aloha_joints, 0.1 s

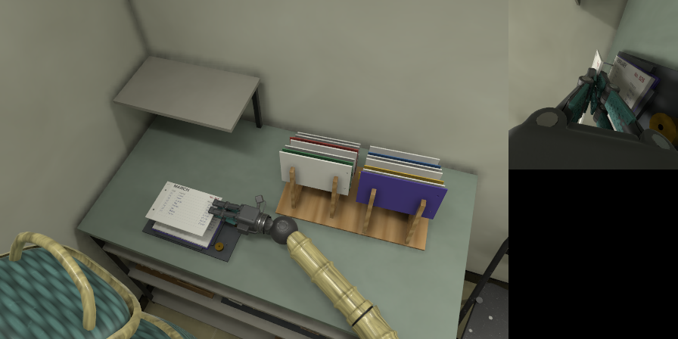R joints 37 29 117 104 -53 -30 10, 615 194 93, -1 100 1, 0 1 -100, 3. Torso joints 712. Base. Camera 91 -293 1213, 51 31 -80, 39 -92 -11
[0.637, 0.505, 2.041, 1.812, -0.919, -0.517, 0.169, 0.03, 0.712, 0.000, 0.000, 0.000]

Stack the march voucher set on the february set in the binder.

[0.625, 0.501, 2.047, 1.801, -0.910, -0.526, 0.149, 0.00, 0.712, 0.000, 0.000, 0.000]
